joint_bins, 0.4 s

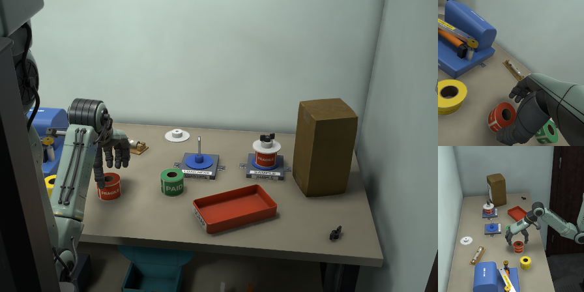R joints 10 -2 135 2 -96 -2, 503 -50 965, 0 0 -100, 99 -12 0, 78, tips 19 8 149, 28 105 150, 5 104 150, -16 105 146. Torso joints 683. Base. Camera -583 -326 1668, 87 -2 -50, -1 -100 1

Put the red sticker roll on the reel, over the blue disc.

128 119 117 128 148 127 158 128 133 128 127 126 128 128 127 128 128 126 128 128 128 128 128
